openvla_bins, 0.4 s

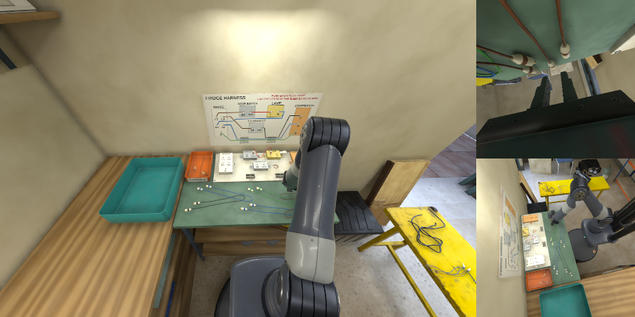R 417 178 795, 82 39 42, -3 -71 70, 22. Base. Head 0 45. Camera 728, 0 -71 -71

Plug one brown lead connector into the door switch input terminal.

130 140 141 128 128 128 50 128 128 128 128 128
